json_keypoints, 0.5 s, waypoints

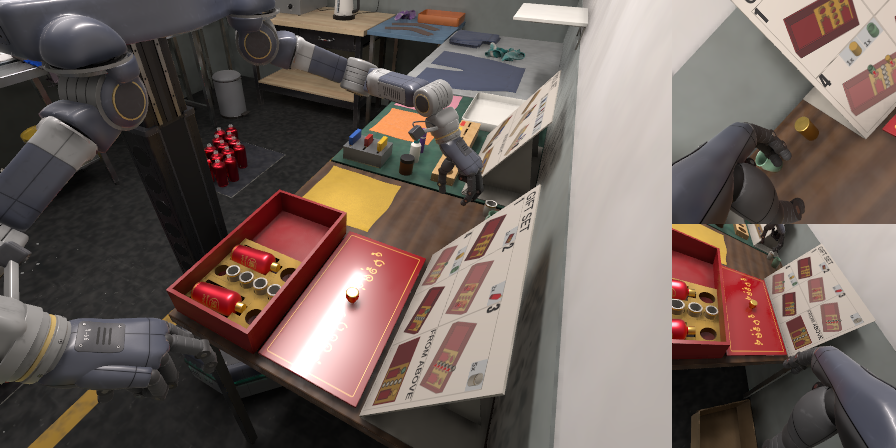R 425 -479 202, 0 0 -100, 65 76 0, 96, tips 15 -12 123, 23 106 124, 6 106 125, -10 40 66, -21 39 60. L 644 206 111, 0 0 -100, -97 25 0, 47, tips 15 -16 124, 24 -77 125, 6 -77 126, -10 -40 66, -22 -39 59. Base. Camera 715 -550 631, -35 66 -66, 88 47 0
{"right": {"points": [424.7, -478.9, 322.5, 387.9, -522.9, 202.2, 462.7, -434.3, 202.7], "thumb": [15.1, -12.3, 123.0], "index": [23.3, 105.5, 124.3], "middle": [6.1, 106.3, 125.3], "ring": [-9.7, 40.0, 66.2], "little": [-21.0, 39.4, 59.5]}, "left": {"points": [643.9, 206.4, 230.6, 611.9, 214.8, 110.5, 676.3, 198.1, 110.7], "thumb": [15.1, -15.9, 124.5], "index": [23.7, -77.3, 125.3], "middle": [6.0, -77.5, 125.6], "ring": [-9.9, -40.3, 65.8], "little": [-21.7, -39.4, 59.3]}, "base": [0.0, 0.0, 0.000]}

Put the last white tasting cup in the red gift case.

{"right": {"points": [424.8, -478.9, 322.6, 387.9, -522.9, 202.3, 462.7, -434.3, 202.9], "thumb": [14.9, -12.0, 123.1], "index": [23.1, 105.6, 124.3], "ring": [-9.8, 40.3, 66.6], "little": [-20.8, 39.5, 59.6]}, "left": {"points": [731.8, 306.4, 219.0, 697.9, 306.8, 99.2, 764.4, 305.8, 98.8], "thumb": [15.2, -15.7, 124.5], "index": [23.7, -77.3, 125.2], "little": [-21.8, -39.6, 58.9]}, "base": [-0.2, 0.1, 0.000]}
